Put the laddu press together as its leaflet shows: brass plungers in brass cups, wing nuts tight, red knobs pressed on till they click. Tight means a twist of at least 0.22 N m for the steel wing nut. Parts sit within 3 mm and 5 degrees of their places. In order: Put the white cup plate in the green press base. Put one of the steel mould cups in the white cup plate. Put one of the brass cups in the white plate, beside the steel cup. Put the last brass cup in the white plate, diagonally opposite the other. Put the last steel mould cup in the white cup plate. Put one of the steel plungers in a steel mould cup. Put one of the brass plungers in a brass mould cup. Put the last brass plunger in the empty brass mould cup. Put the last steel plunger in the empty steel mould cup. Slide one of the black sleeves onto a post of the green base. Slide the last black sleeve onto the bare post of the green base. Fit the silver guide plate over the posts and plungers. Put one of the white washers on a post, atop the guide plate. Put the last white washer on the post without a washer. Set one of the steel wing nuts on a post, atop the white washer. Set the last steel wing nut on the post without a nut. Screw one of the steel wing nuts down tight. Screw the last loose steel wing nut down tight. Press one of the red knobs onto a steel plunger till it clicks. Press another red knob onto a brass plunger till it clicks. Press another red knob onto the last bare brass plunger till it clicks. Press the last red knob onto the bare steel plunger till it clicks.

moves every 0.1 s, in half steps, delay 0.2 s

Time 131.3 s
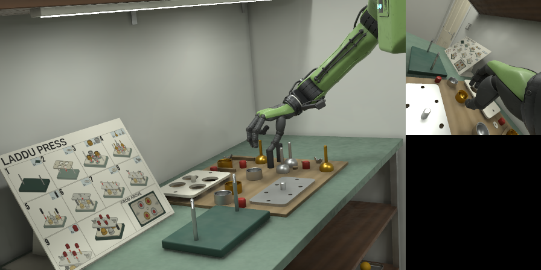C512 R531598650460590484413457476034t515521624i524570625m506571625r490541566e618517643

R435512525513550497500t501507499i500496499m500495499r500500499
R434510531511554498500t500502500i500500499m500499500r500499500
R437506537509556498500i500501500
R439504540506558498500
R441502541503558495500
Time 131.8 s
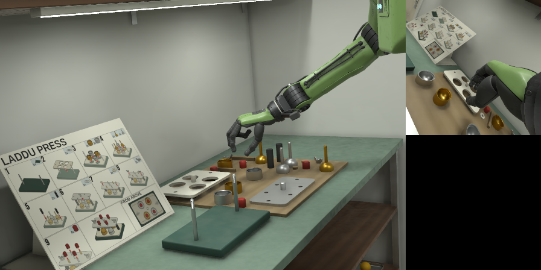C512 R515601658460591510409460509025t515527624i524567625m506567625r490540566e617528638

R439504540498558494500
R438508538492558494500r500501500
R435508535486556491500
R433508527481554487500
R432506517477550486500
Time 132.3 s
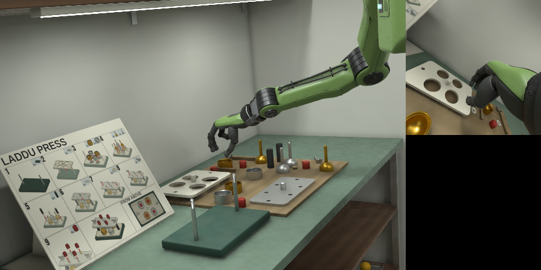C512 R500603668475594525424465555027t515526624i524569625m506568625r490540566e603545627

R435500501474542486500
R440494489474534486500
R452490481477526489500
R460490479479518489500
R473496481485510492500
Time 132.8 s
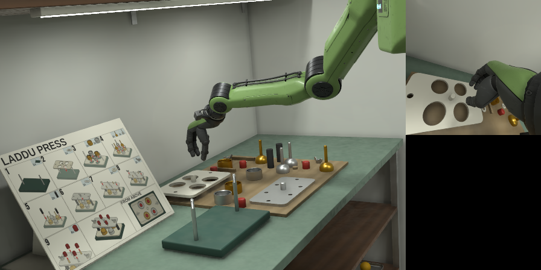C512 R484605668494599510448489585027t515526624i524569625m506568625r490541566e571550616

R483502486490504495500
R493510492
R499512498
R500508500500498500500
hold
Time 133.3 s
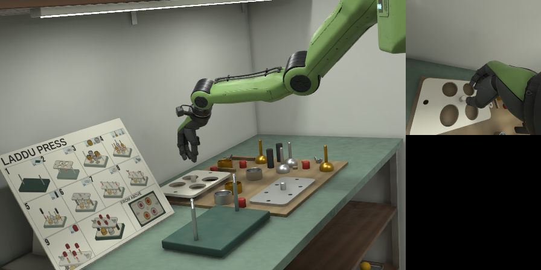C512 R479605664500600500454500589027t515526624i524569625m506568625r490541566e558545612

R500500500
hold
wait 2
R500506500
R500514500500498500500
R500526500501492502500
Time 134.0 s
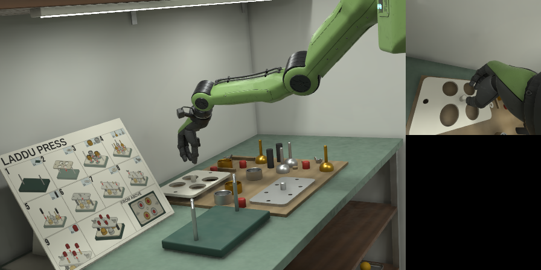C512 R479606664500600500453500588027t515526624i524569625m506568625r490541566e557545612

R500536500503488500500
R502546499504484499500
R499548498504482499500
R500542500502488499500
R500528500
